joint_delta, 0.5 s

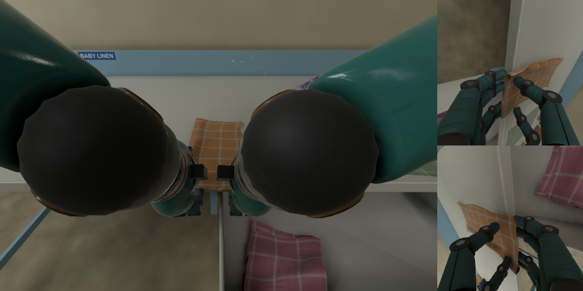R joints 82 34 -101 115 -155 78 120, 443 -37 808, 64 5 -76, -77 6 -64, 21, tips 0 -27 146, 12 11 147, -12 13 147. L joints 90 34 -110 117 -155 72 129, 441 47 812, 64 -8 -76, 77 7 64, 10, tips 0 15 145, 12 -13 147, -12 -13 147. Torso joints 484. Base. Head 0 34. Camera 197 0 1058, 83 0 -56, 0 -100 0

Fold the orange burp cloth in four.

R543532528532615472465491t500500500i500491500m500490500 L548533526530617460448490t500491500i500511500m500511500 B500500500 E500499
